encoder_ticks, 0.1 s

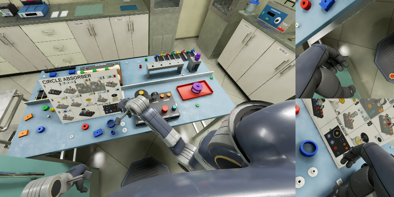R joints -28 7 -3 102 -1 -72 2, 430 5 120, 0 0 -100, 88 47 1, 47, tips 15 16 124, 24 78 125, 6 78 125, -10 40 65, -21 39 59. L joints -26 -51 26 133 19 -76 7, 157 253 93, -47 0 -88, -88 0 47, 40, tips 15 -19 124, 21 -74 125, 4 -74 126, -12 -75 122, -27 -77 109. Torso joints 739. Base. Head -18 56. Camera 98 -21 738, 53 -17 -83, -31 -95 0
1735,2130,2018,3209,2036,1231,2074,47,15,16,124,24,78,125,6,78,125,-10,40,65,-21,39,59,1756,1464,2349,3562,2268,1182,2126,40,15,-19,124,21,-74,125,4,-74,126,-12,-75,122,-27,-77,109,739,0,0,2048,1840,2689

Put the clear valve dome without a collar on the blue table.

1774,2084,2048,3280,2041,1201,2053,39,15,22,123,24,74,124,6,74,124,-10,41,65,-21,40,59,1756,1464,2349,3562,2268,1183,2127,40,15,-19,125,21,-74,126,4,-74,126,-12,-75,122,-27,-77,109,739,0,0,2048,1840,2688
